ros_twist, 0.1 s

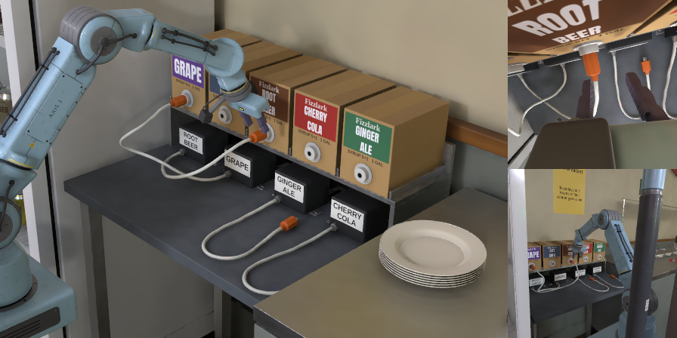R 698 -72 211, 43 -1 -90, -2 -100 0, 44. Base. Camera -558 -1386 992, 62 64 -45, 72 -69 2

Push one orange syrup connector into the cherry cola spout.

twist: {linear: {x: -0.053, y: -0.204, z: -0.081}, angular: {x: -0.21, y: -0.03, z: 0.02}}
gripper: {position: 0.044}
cmd_vel: {linear: {x: 0.000, y: 0.000}, angular: {z: 0.00}}
